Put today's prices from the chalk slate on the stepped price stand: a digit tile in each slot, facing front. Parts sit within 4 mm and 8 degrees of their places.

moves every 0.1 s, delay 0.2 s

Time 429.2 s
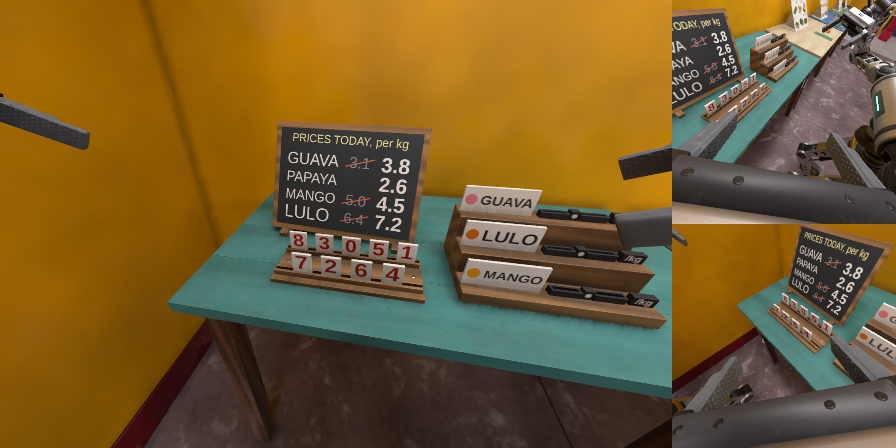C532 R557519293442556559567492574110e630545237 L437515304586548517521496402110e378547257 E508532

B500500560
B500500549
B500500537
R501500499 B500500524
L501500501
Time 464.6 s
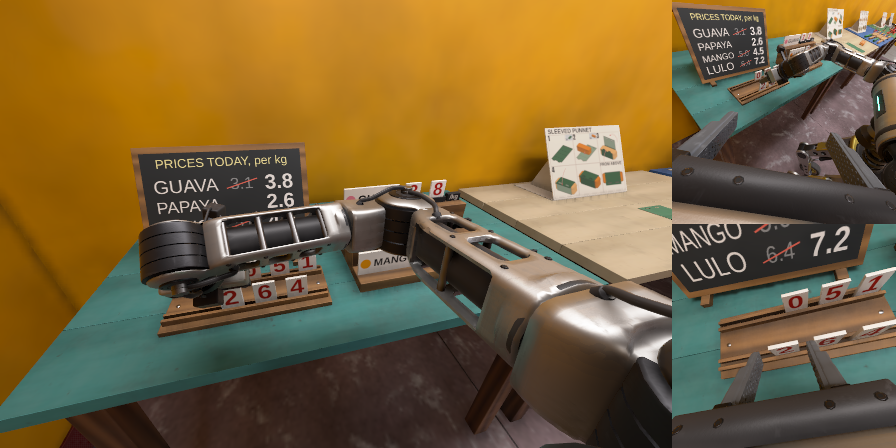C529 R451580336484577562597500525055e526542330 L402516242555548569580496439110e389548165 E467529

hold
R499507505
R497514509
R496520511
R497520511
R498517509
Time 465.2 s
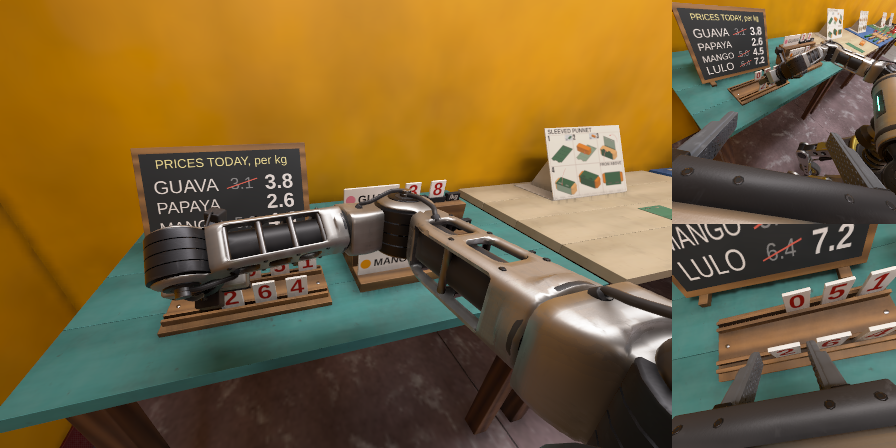C529 R450585339484577562597500525055e527545329 L402516242555548569580496439110e389548165 E467529

R498513507500500500460
R499508503500500500460
R500503501500500500460
R500503500499500499490
R500503500499500499490
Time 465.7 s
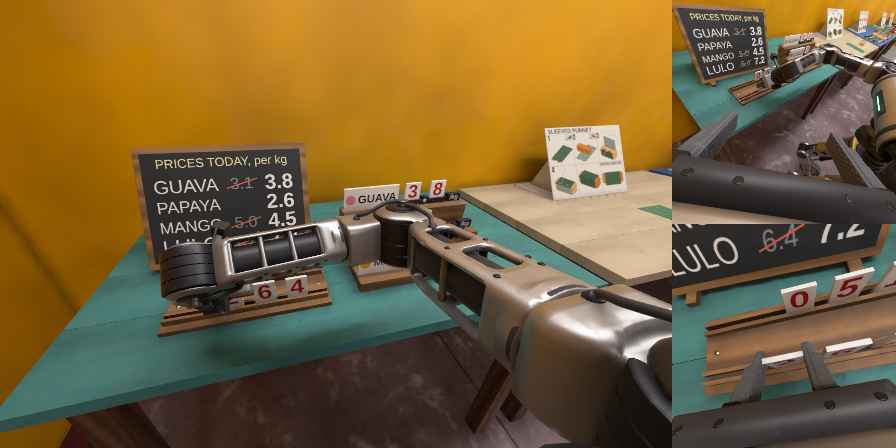C529 R449591342484577562597500525043e527547329 L402516242555548569580497439110e389548165 E467529

R500503500500500500490
hold
hold
hold
R501493500
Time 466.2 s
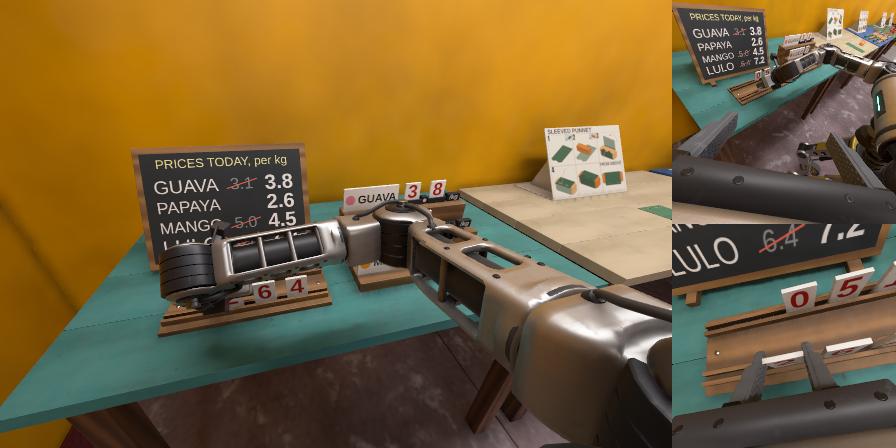C529 R449591342484577562597500525043e526547329 L402516242555548569579497439110e389548165 E467529

R501482500
R502465501
R505454502
R511448505
R518448508
R526451511
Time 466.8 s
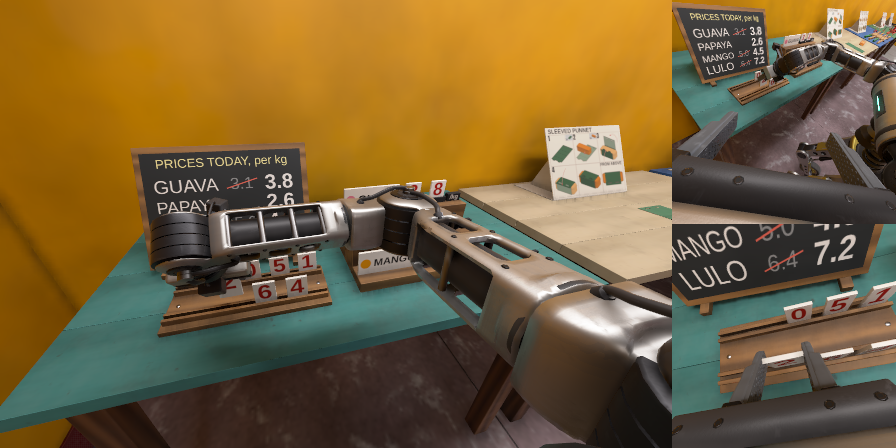C529 R451572343484577562597500525043e529538331 L402516242555548569580496439110e389548165 E467529

R532456514
R538462517e538481504
R543468519
R546474520
R548478521
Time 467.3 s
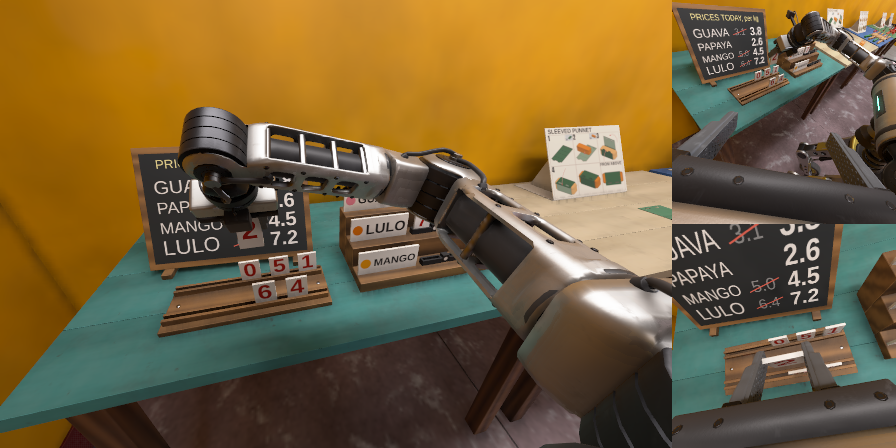C529 R467551350484577562597500525043e546528333 L402516242555548569579496439110e389548165 E467529

R550483521
R551486522
R551489523
R552490522
R552491522501500500500
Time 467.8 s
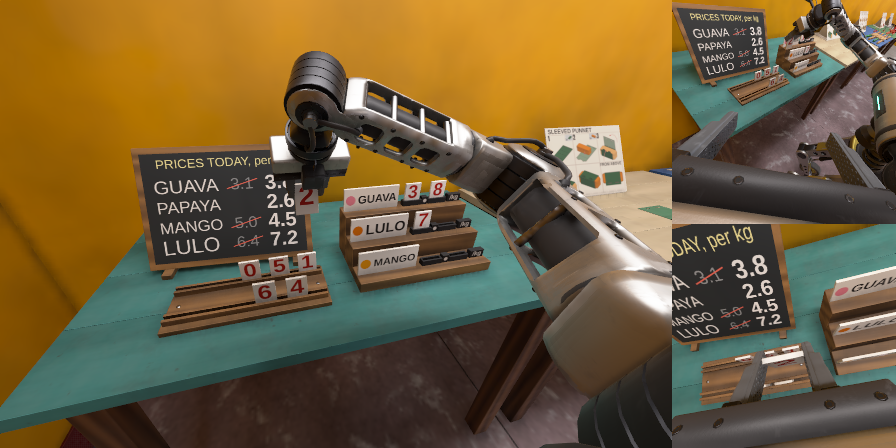C529 R496541363484577562597500525043e571528329 L402516242555548569579496439110e389549165 E467529

R552491522
R552492523
R552492523
R552491522
R552492522
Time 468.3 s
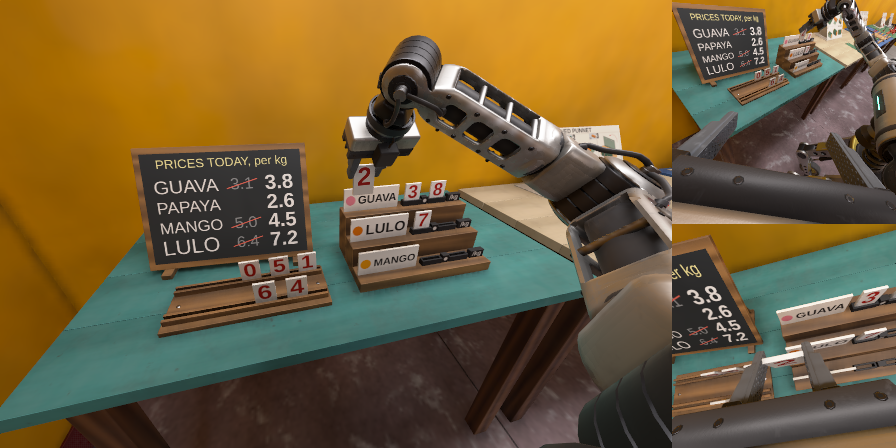C529 R524536375483577562597500526043e591530319 L402516242555548569579496439110e389549165 E467529

R552495523
R552499523
R552504522
R551509522501501499500
R547517520
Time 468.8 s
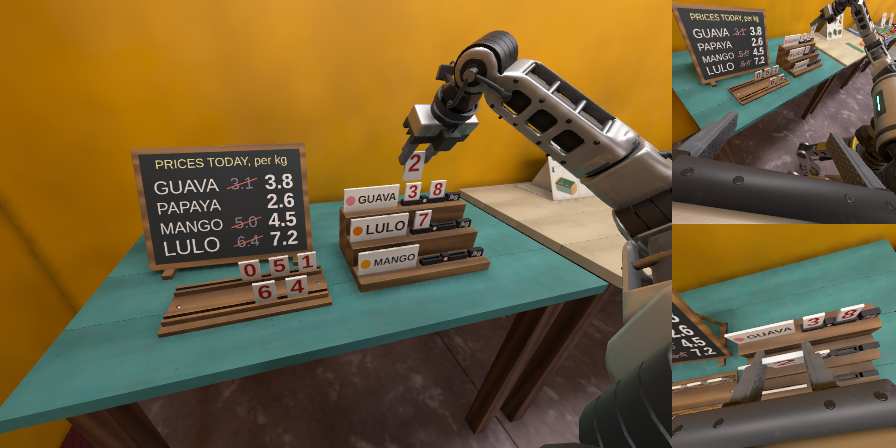C529 R551535387483577562597500526043e602532309 L402516242555548569580496439110e389549165 E467529

R542526518
R535535515
R528542512e512504485
R518546508e510505487
R510545504e508503489
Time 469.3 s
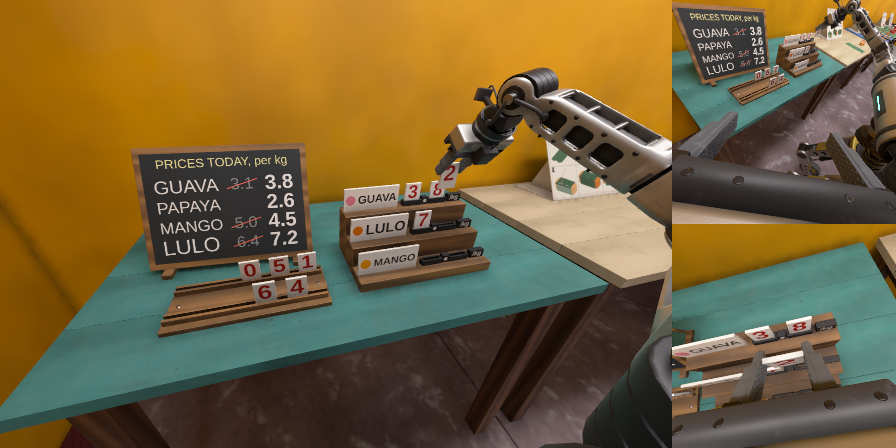C529 R571548396484576563597499525043e609533301 L402516242555548569580496439110e389548165 E467529

R504536501e506501492
R501525500e503501496
R500512500
hold
hold
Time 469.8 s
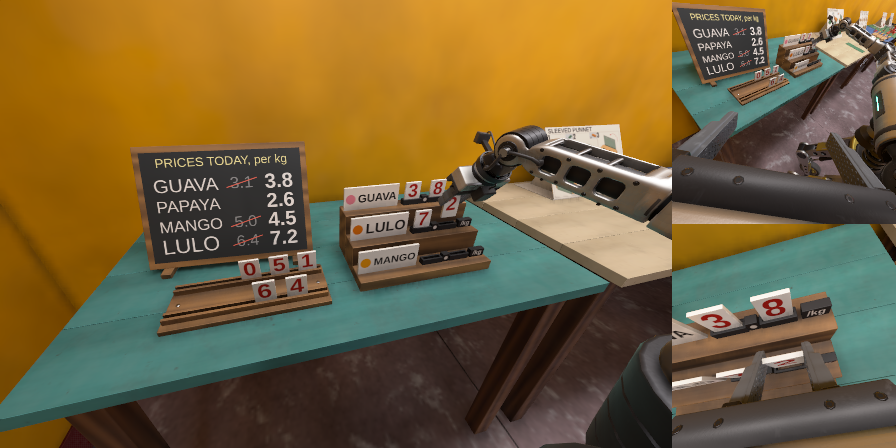C529 R575566398484576563597499525043e611533297 L402516242555548569579496439110e389547164 E467529

R500500500
R500501500
R500505499
R500509499
R500511499
R499511500
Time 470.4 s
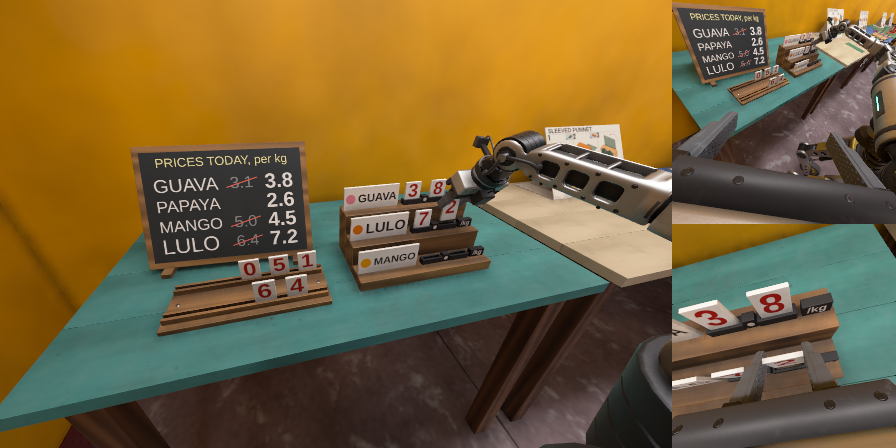C529 R575568397484576563597499525043e612533297 L402516242555548569580496439110e389547164 E467529

R500511500
R500509500
R500505500
hold
R500501500
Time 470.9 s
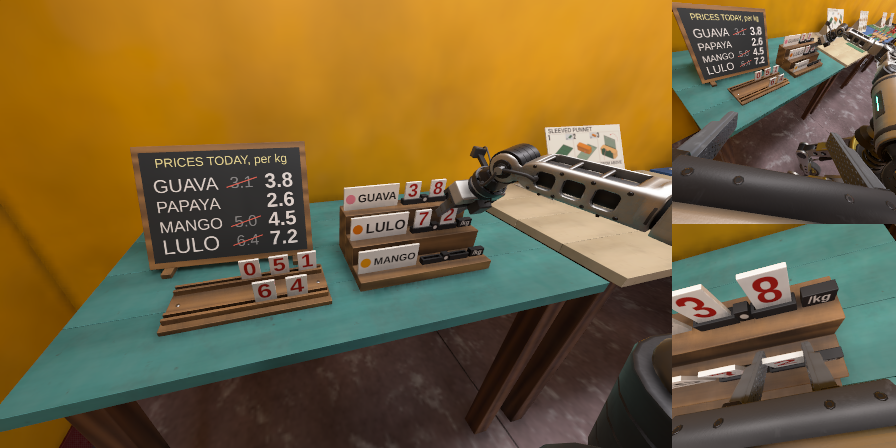C529 R575573397484576563597500525043e612533296 L402516242555548569580496439110e389547164 E467529

hold
R500501500500500500512
hold
hold
hold
R500498499
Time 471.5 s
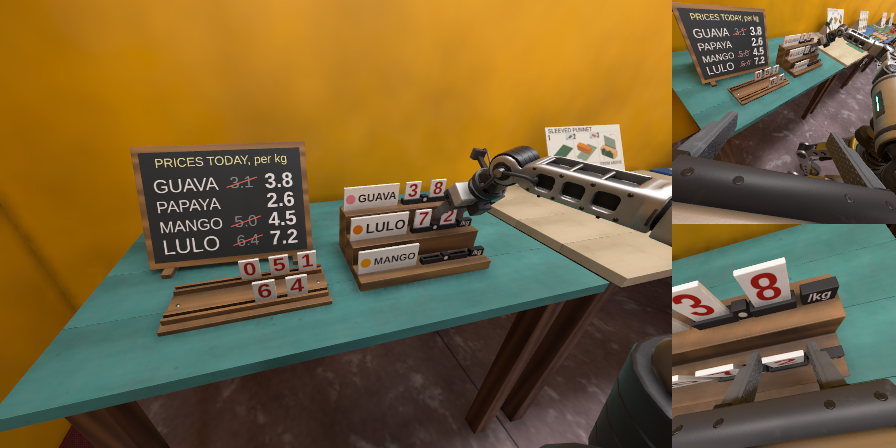C529 R575573397484576563597500525055e612533296 L402516242555548569580496439110e389547164 E467529

R501492495
R502485490
R502481485
R497480482
R483486478
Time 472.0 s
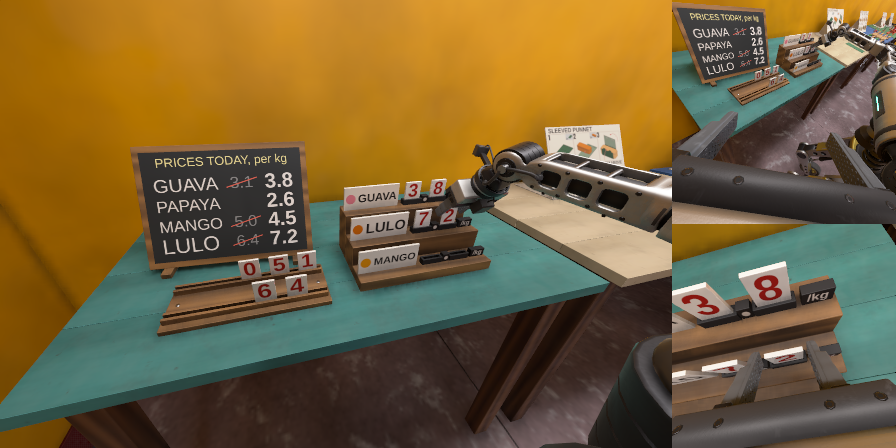C529 R576569394484576563597499525055e614533293 L402516242555548569579496439110e389547164 E467529

R467494476499499500500
R457501475
R452505475499500500500
R451507476
R450508476499500500500
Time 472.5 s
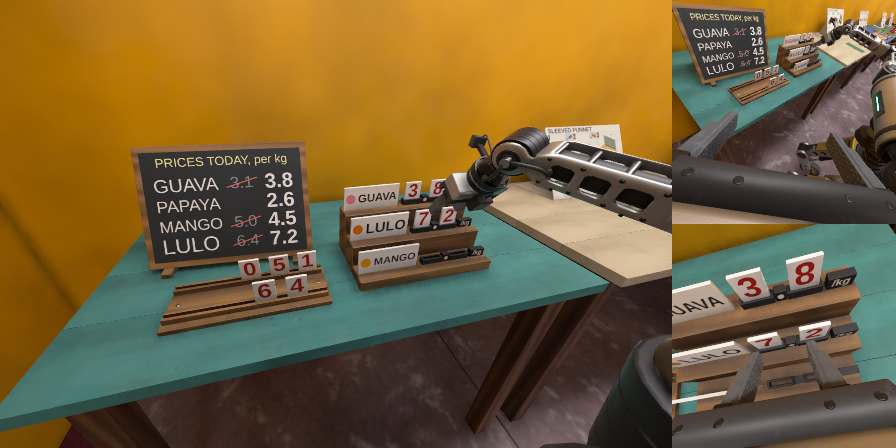C529 R561564382484577562597499525055e614532292 L402516242555548569579496439110e389547164 E467529

R450508476
R450507476
R451507476498499500500
R451508476
R450508476e470504533 Le500500500
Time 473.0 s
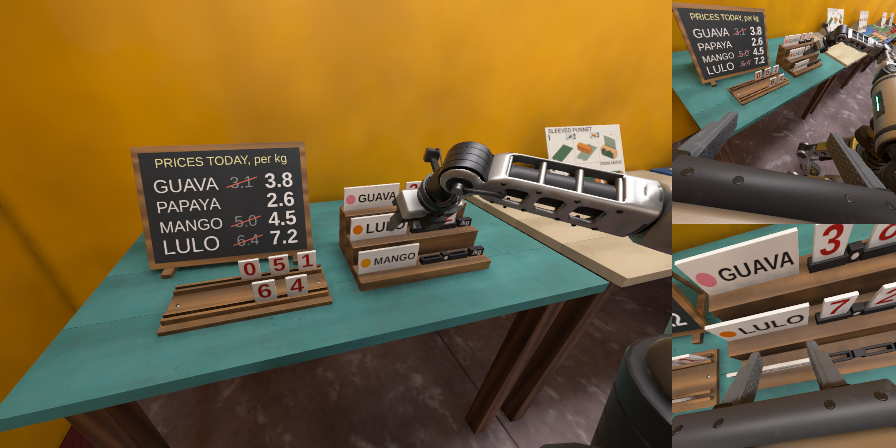C529 R535568369484577562597499525055e606534305 L402516242555548569580496439110e389547164 E467529

R450508476499500500500e465503534
R451506476e458503534
R451508476499500500500e454505532
R450507476
R451508477499500500500
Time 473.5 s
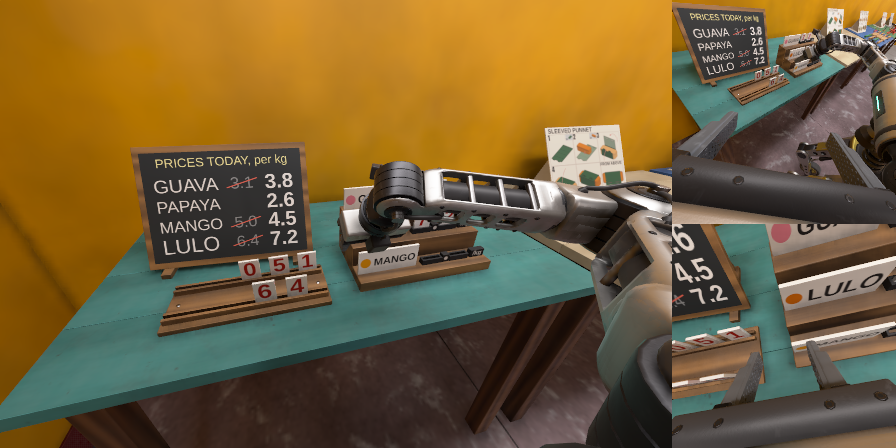C529 R506573354484578560597500526055e586537322 L402516242555548569580496439110e389548164 E467529

R455510479
R461510483
R473512490
R485512496
R494508499
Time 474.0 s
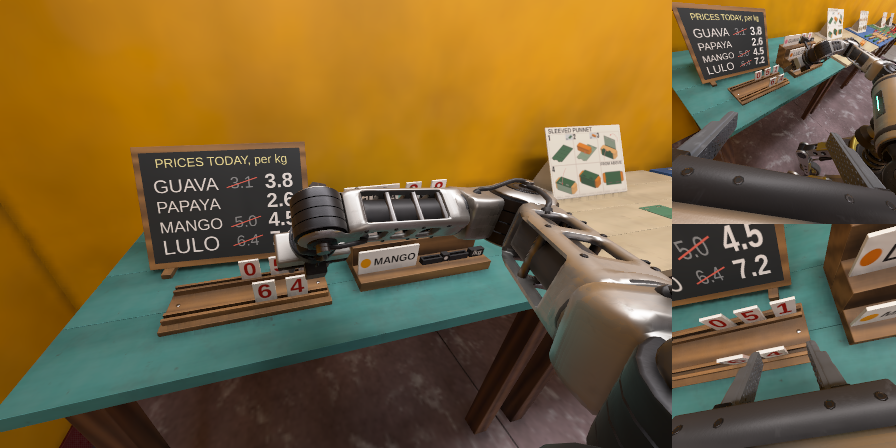C529 R484578345485579559597500525055e562541332 L402516242555548569580496439110e389548164 E467529

hold
hold
hold
R499507505
R497515509
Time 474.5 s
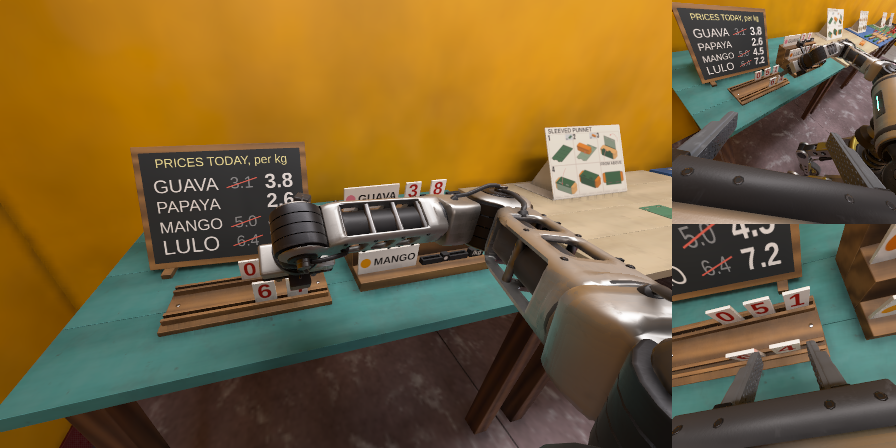C529 R482580344484579559597500525055e560542332 L402516242555548569580496439110e389548164 E467529

R497520511
R497521510
R498518509e500505499
R498513507500500500460e500501500
R499507503499500500460
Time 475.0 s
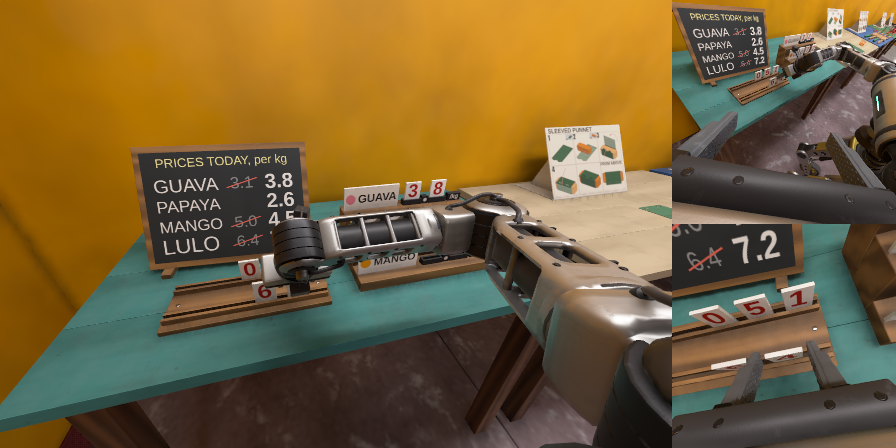C529 R481590350485579559597500525053e560546331 L402516242555548569580496439110e389548164 E467529

R499504501499500500460
R500504500499500500490
R500504500500500500490
R500504500500500500490
hold
hold
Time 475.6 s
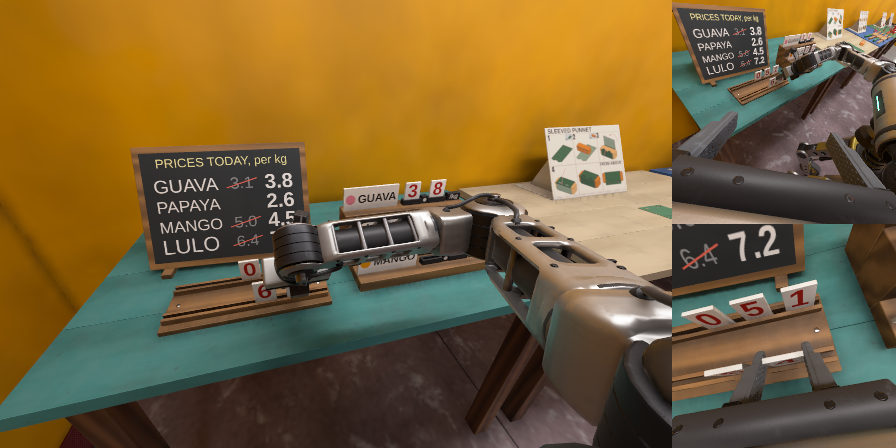C529 R481590350485579560597500525043e560546332 L402516242555548569579497439110e389548165 E467529

hold
R500495500
R501485501
R504470503
R511461504
R522460507
R533464510
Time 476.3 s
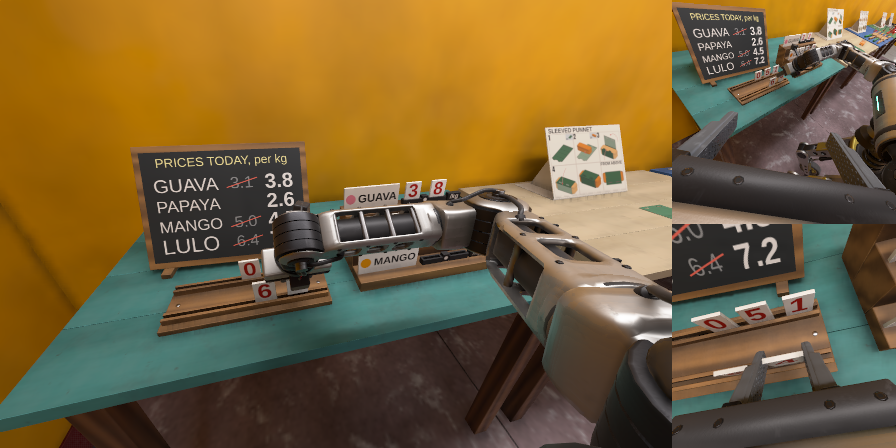C529 R482582351485579559597500525043e562541331 L402516242555548569579496439110e389548164 E467529

R541470513
R545475515
R547480515
R548484515500500500500
R549485516
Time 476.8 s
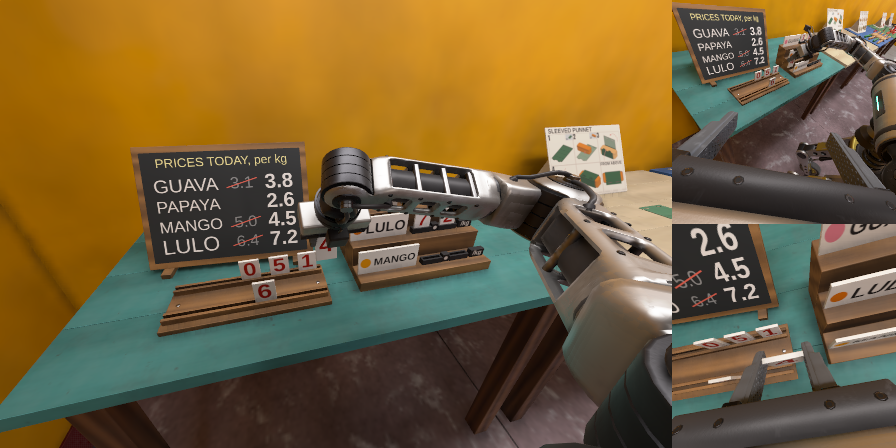C529 R502565357484579559597500525043e583535324 L402516242555548569579496439110e389548164 E467529

R549485516
R549486516
R549488516
R550492517
R550497517501501500500
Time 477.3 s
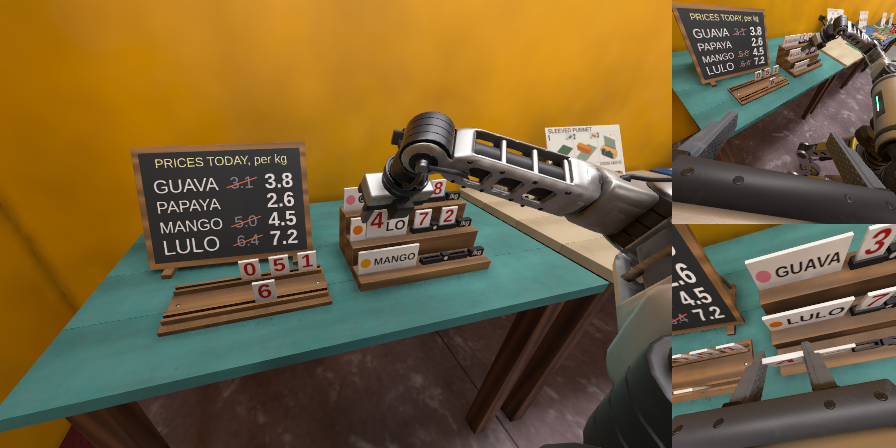C529 R530557367484579559597500526043e603534308 L402516242555548569579496439110e389548164 E467529

R549504516
R546512515e518500472
R539522512e514501476
R530531510e510501481
R520537506e507500486
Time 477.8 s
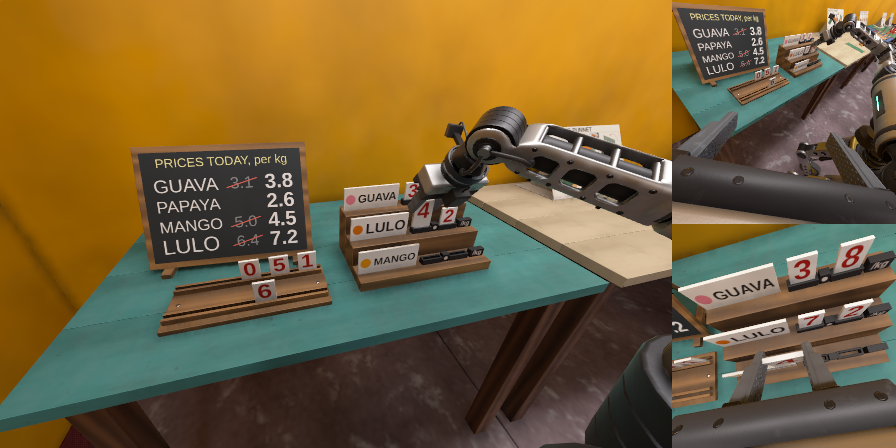C529 R555561375484579559597501525043e614533293 L402516242555548569579496439110e389547164 E467529

R511539503e505501491
R505532501e502500496
R502522500
R500511500
hold
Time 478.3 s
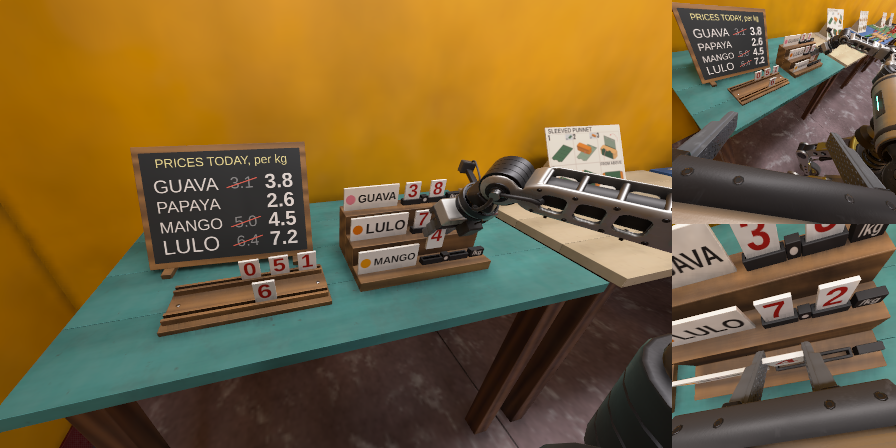C529 R561578377484579560597500525043e616533289 L402516242555548569580496439110e389548164 E467529

hold
hold
R500504500
R499508500
R499509500
R500508500501499500500
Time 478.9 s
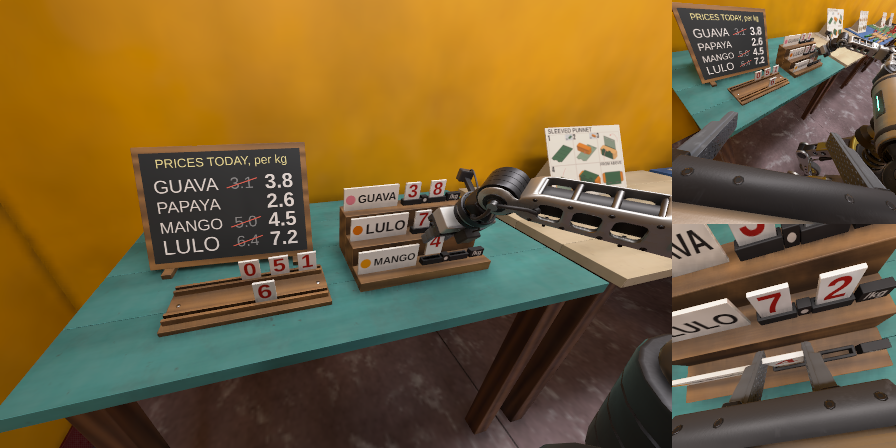C529 R561580377485579560597500525043e616533289 L402516242555548569579496439110e389548164 E467529

R500508500
R500508500
R500507500
R500506500
R500504500
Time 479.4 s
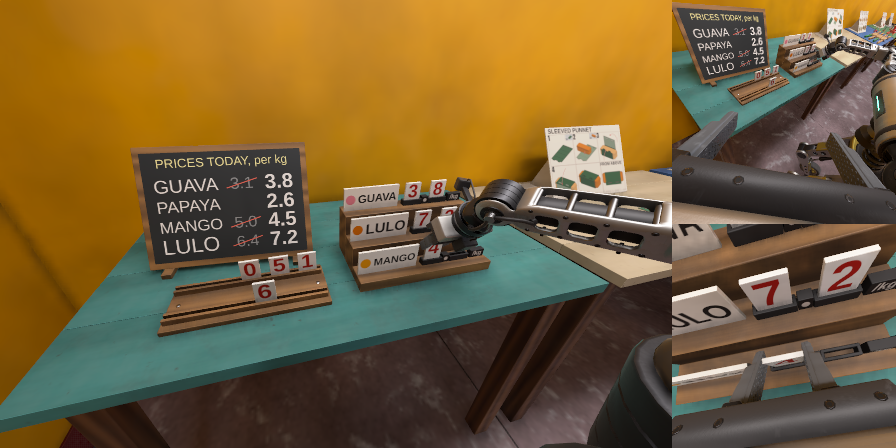C529 R561585377484578560597500526043e616533289 L402516242555548569580496439110e389548164 E467529

hold
hold
R500500500500500500512
hold
hold
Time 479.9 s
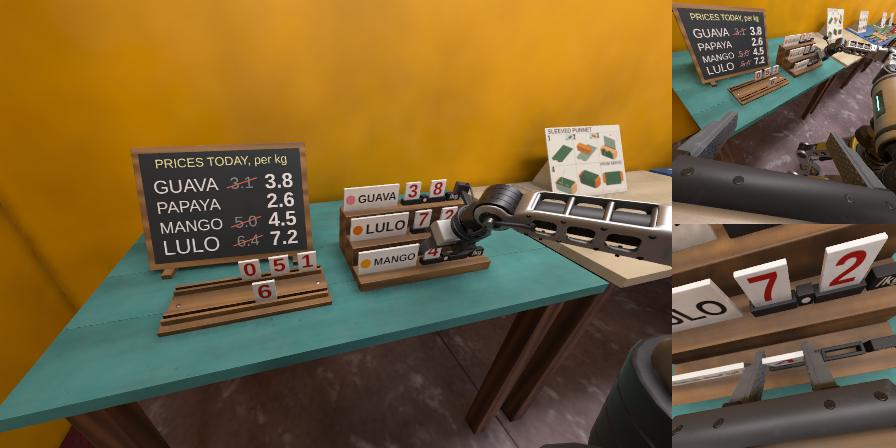C529 R561586377484578560597500526045e616533289 L402516242555548569580496439110e389548164 E467529

hold
R500499499
R502492495
R503485490
R501480486
R495479485
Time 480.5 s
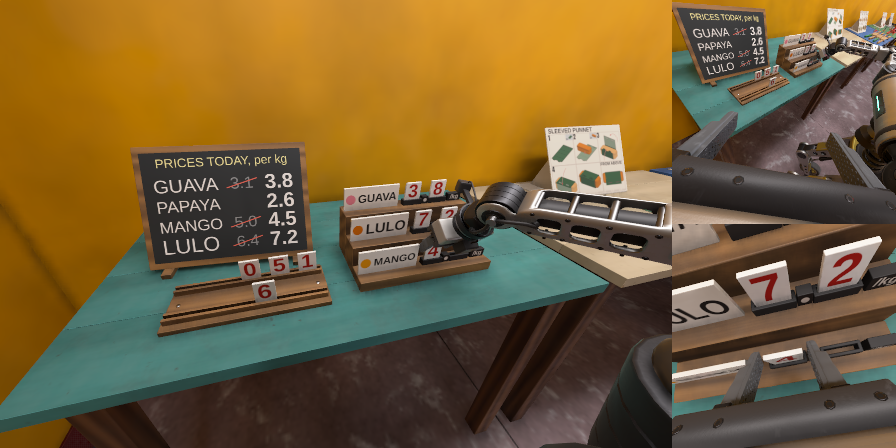C529 R561582374484578560597500526055e617533287 L402516242555548569579496439110e389548164 E467529

R479482487
R463487489
R451493491
R446497492
R444499493
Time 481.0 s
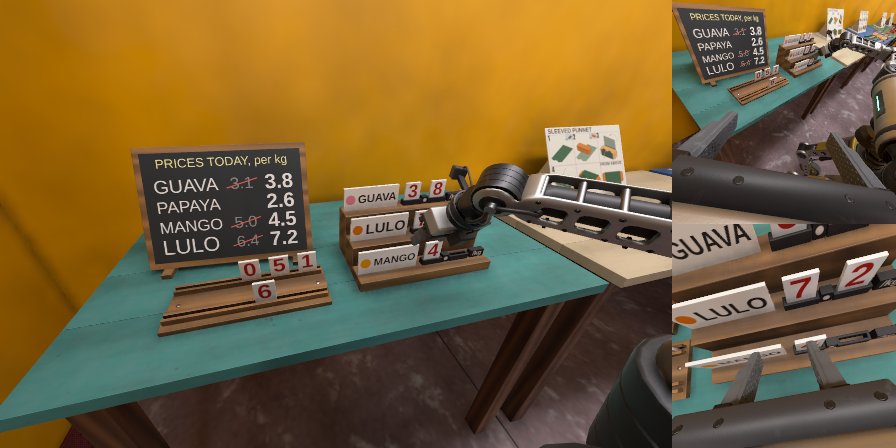C529 R548575368484578560597500526055e614533292 L402516242555548569580496439110e389548164 E467529

R444498494
R444498494
R444498494501500500500
R444499494e456504539
R445499494e452501535
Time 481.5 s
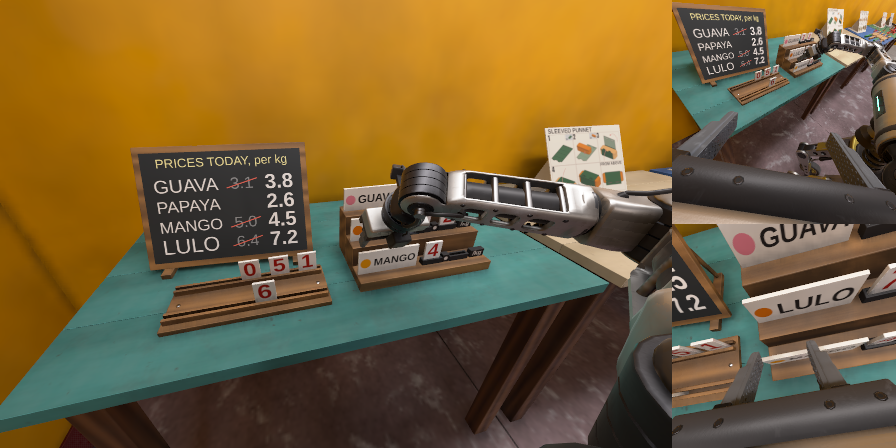C529 R518574364484578561597500525055e597537315 L402516242555548569580497439110e389548164 E467529

R445498494e449499531
R444498494500500501500e447501526 Le500499500
R444499495
R446502495
R450508497
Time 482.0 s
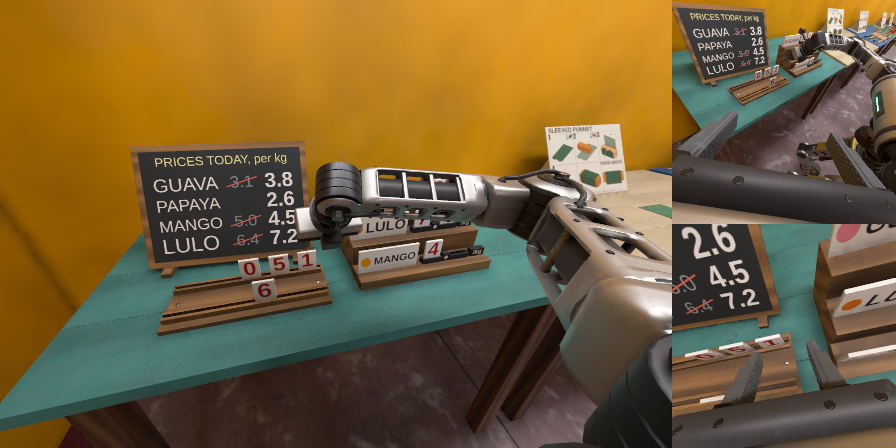C529 R485573361484578561597500525055e569537330 L402516242555548569580497439110e389547164 E467529

R457512500501500500500
R472516503
R487516504
R497510503
hold
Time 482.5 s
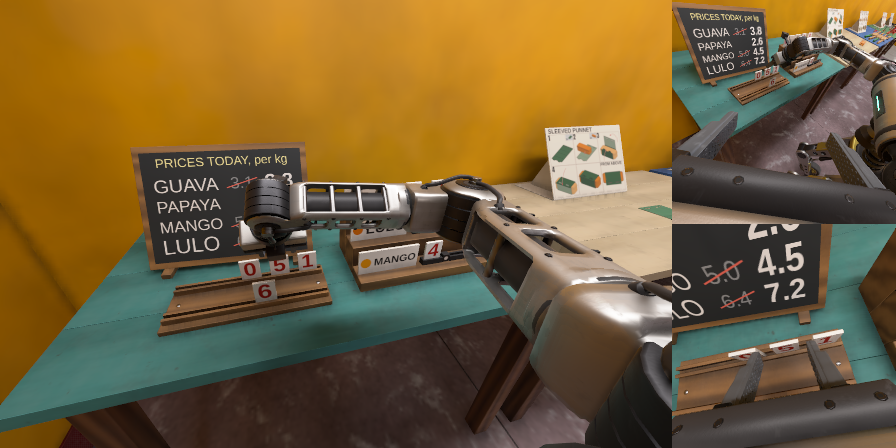C529 R469580361485577562597500525055e550540333 L402516242555548569580496439110e389548164 E467529

R500500501
hold
R500501501
R500507505
R499514509
R498519511
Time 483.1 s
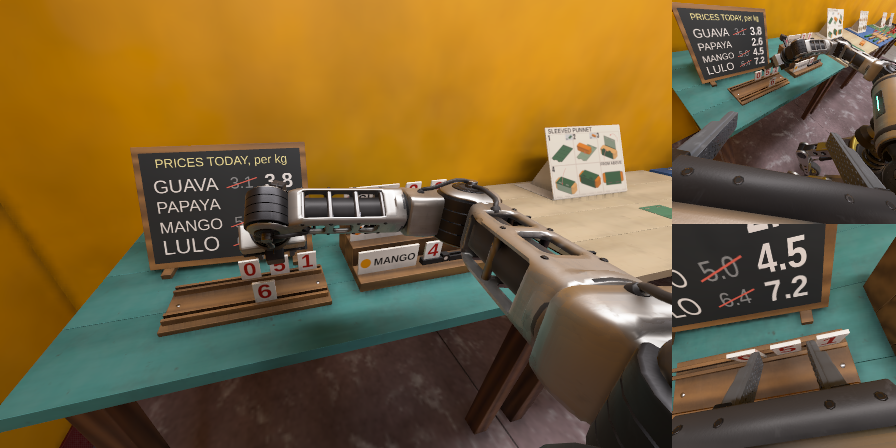C529 R469581362484577562597500525055e550541333 L402516242555548569580496439110e389548164 E467529

R498521511
R498518509
R498513507500500500460
R499507504500500500460
R499503501500500501460
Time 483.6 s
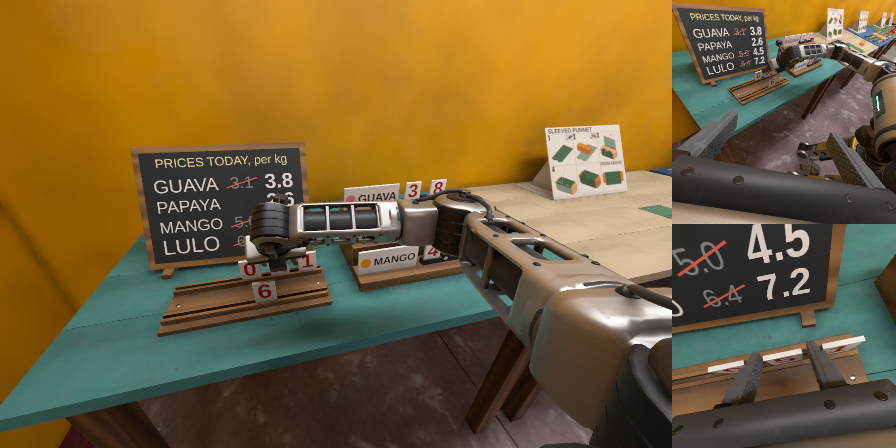C529 R468590368484577562597500525044e549545332 L402516242555548569580496439110e389548164 E467529

R500503500500500500490
R500503500500499500490
R500503500500499500490
hold
hold
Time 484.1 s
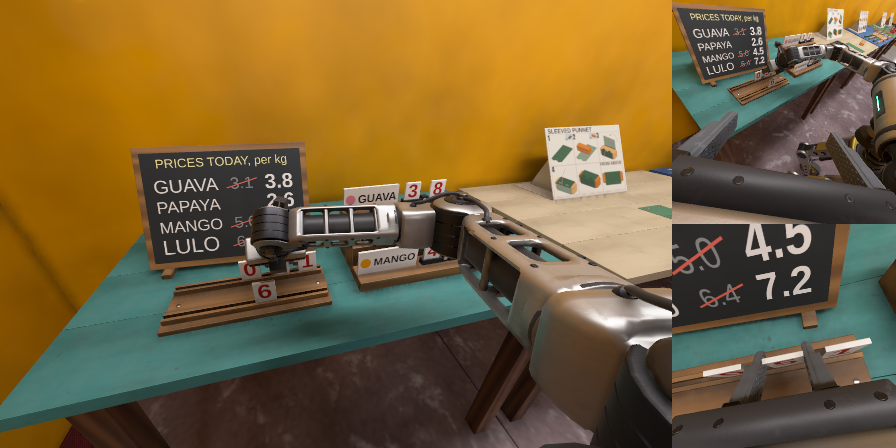C529 R468591368484577562597500526043e549546332 L402516242555548569579497439110e389548164 E467529

hold
R500494500
R500484500e501490501
R502468501e502482502
R506458501
R514455502
R521456503
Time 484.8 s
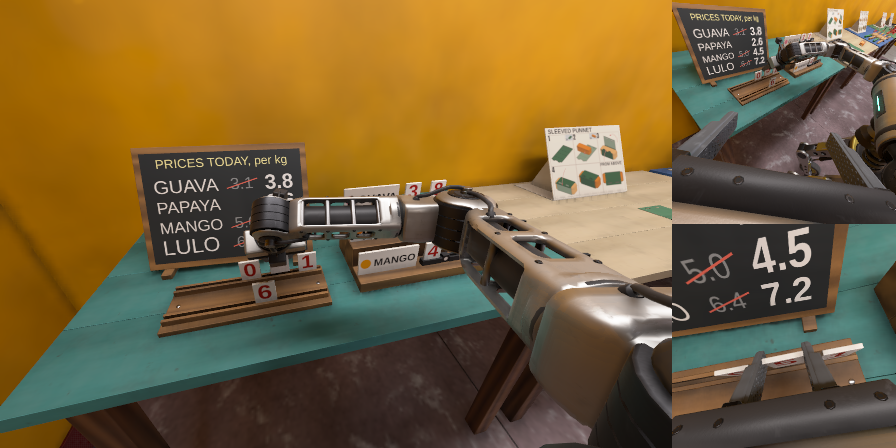C529 R469581368484577562597500526043e550540333 L402516242555548569579496439110e389548164 E467529

R532462504
R540469504
R547478506
R550486506
R552493506
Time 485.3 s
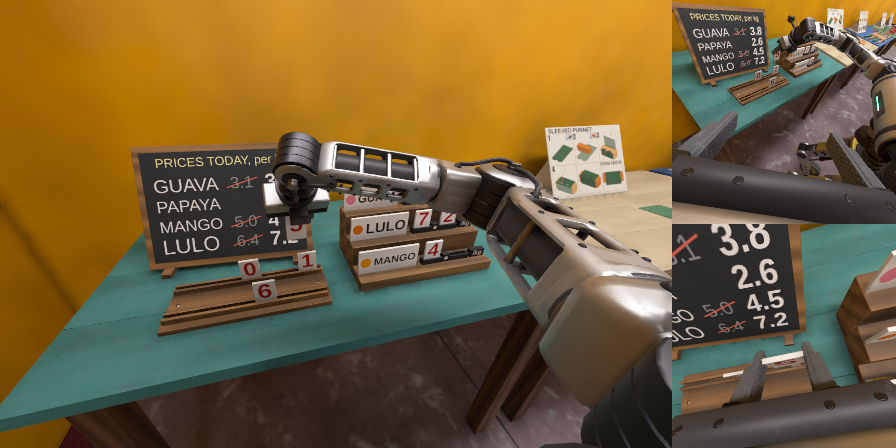C529 R484561370483577562597500526043e567533331 L402516242555548569579496439110e389547164 E467529

R553497506
R553501507
R553503507
R553504507
R553505506
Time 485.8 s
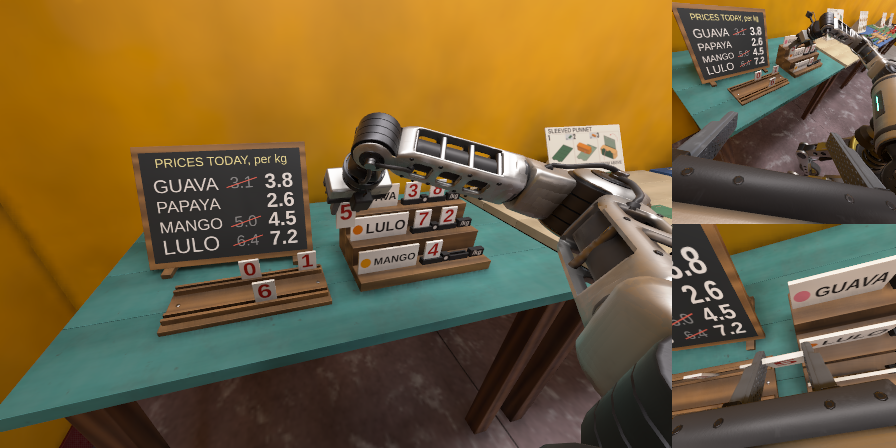C529 R512559373483577562597500526043e591534319 L402516242555548569579496439110e389547164 E467529

R553505506500501500500
R553505507
R553504507
R553505506
R553505506e520500468
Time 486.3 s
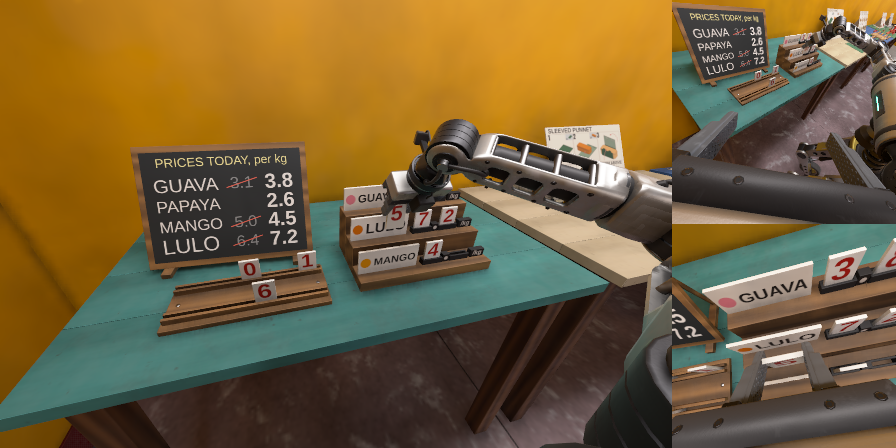C529 R541561377484577562597500525043e609533301 L402516242555548569579496439110e389547164 E467529

R553507506e516502471
R551512506e513501472
R548518506e510500477
R539525505
R528529504501500500500
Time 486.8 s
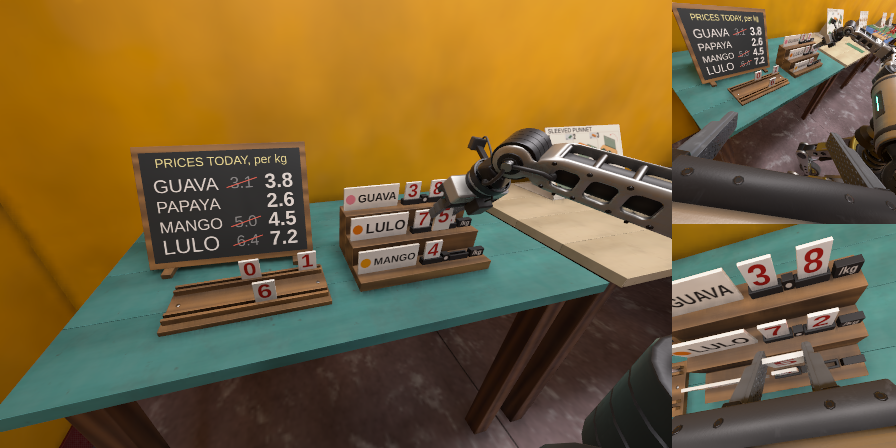C529 R569566380484577562597501525043e617534286 L402516242555548569580496439110e389548164 E467529

R515528501
R505521500
R500511500
hold
hold
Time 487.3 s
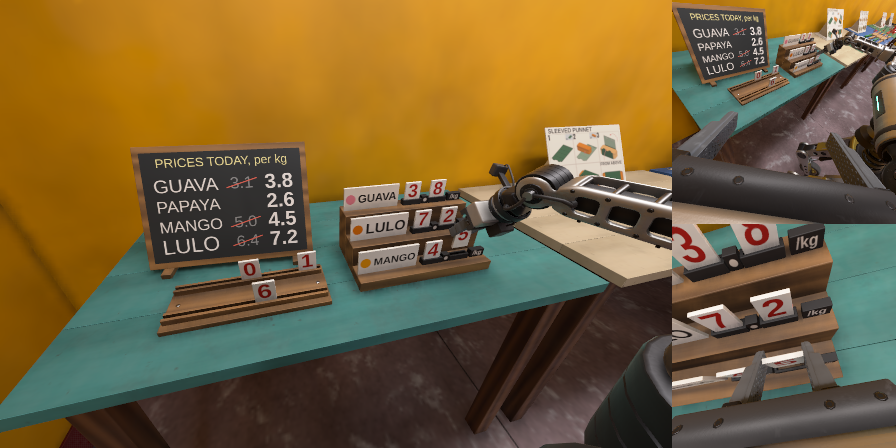C529 R579579382484577562597500525043e618533282 L402516242555548569580496439110e389548164 E467529

hold
R500504500
R500508499500500499500
R501510499
R500508500
R500507500
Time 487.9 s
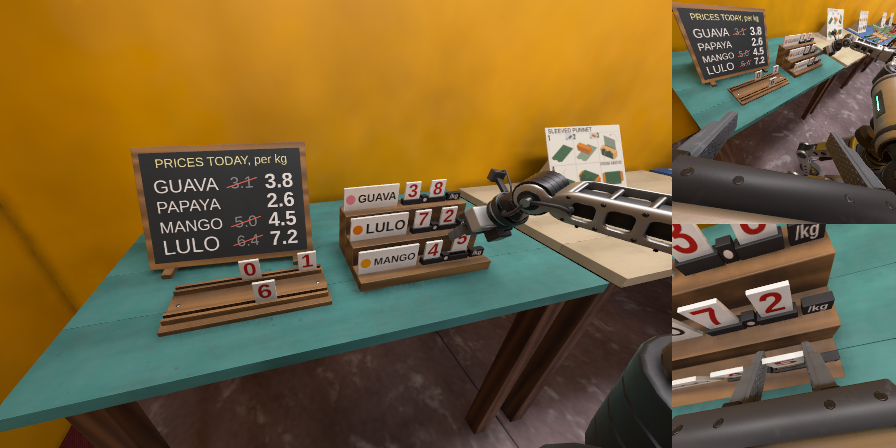C529 R579581382484577562597499525043e618533282 L402516242555548569580496439110e389548164 E467529

R500508500
R500508500
R501506500
R500503500
hold
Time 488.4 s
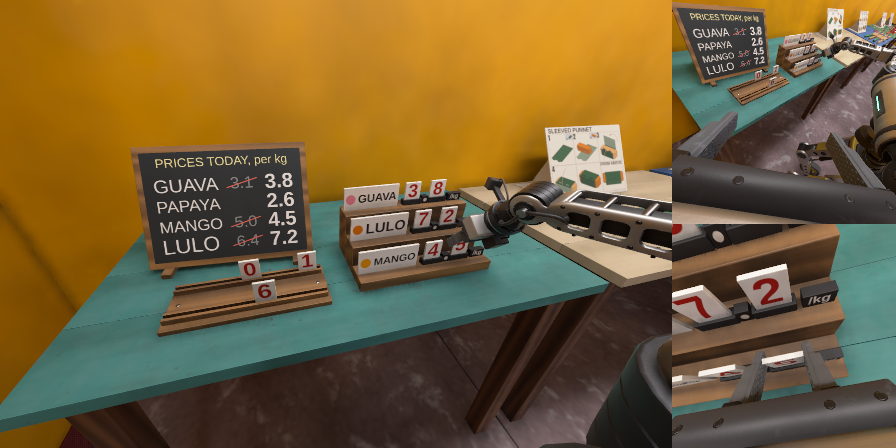C529 R579585382484577562597499525043e618533283 L402516242555548569580496439110e389548164 E467529

hold
R500501500499501500512
hold
R500500500500500500500
hold
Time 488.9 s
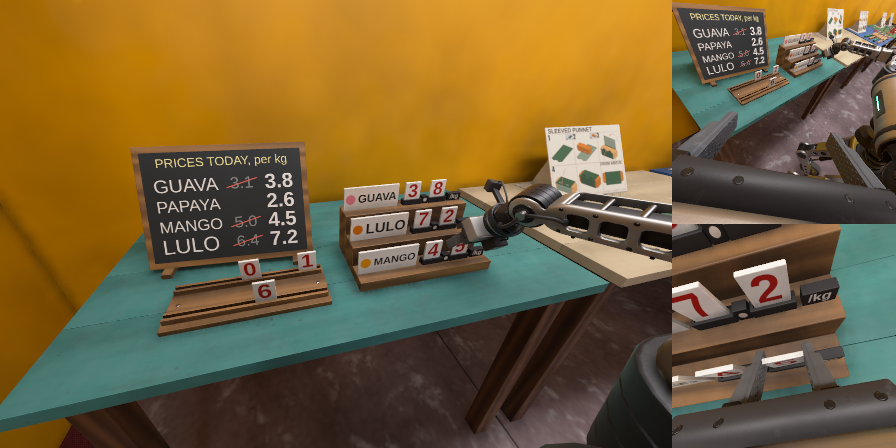C529 R579586382485577562597500524055e618533283 L402516242555548569580496439110e389548164 E467529

R500499499
R501493495
R503486490
R504477485e505501483
R504470482500500499540e506503479
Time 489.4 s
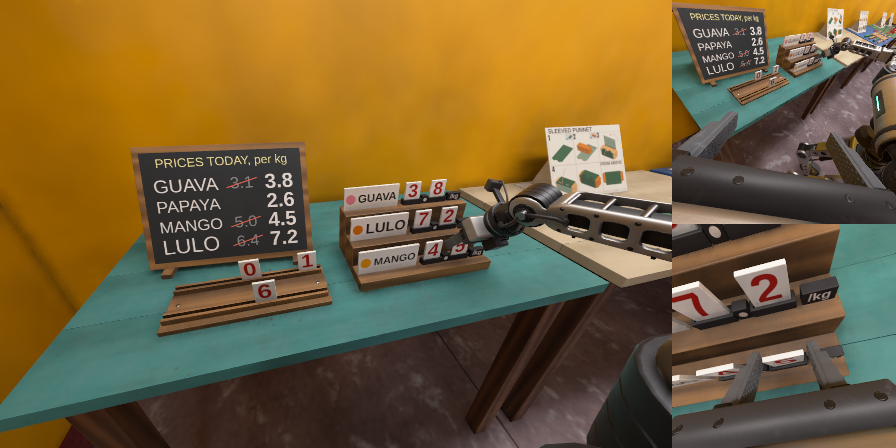C529 R579584380485577562597500525055e619532280 L402516242555548569580496439110e389548164 E467529

R505462480500500500540
R505456480500500500540
R505454481500500500517
R504454482
R504457484e501503495
